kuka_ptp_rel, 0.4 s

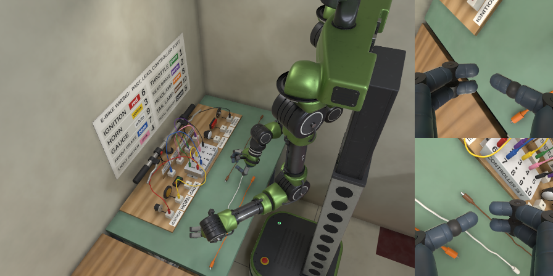R joints -49 -15 111 10 -72 78, 369 40 115, 66 1 -75, 59 -63 51, 13, tips 0 -16 130, 12 15 131, -12 14 130. L joints 55 -10 105 19 -110 -27, 366 433 110, 67 -5 -74, -64 -55 -54, 13, tips 0 16 130, 12 -14 130, -12 -14 131. Torso joints 766. Base. Camera -56 1001 1390, 35 -60 -72, -90 -44 -7

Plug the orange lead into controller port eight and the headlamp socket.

R: PTP_REL {A1 -0.94, A2 1.70, A3 -2.68, A4 0.88, A5 -14.04, A6 -5.93}
R: GRIP(12.8)
L: PTP_REL {A1 -1.72, A2 -0.35, A3 -0.82, A4 -15.46, A5 3.97, A6 -8.59}
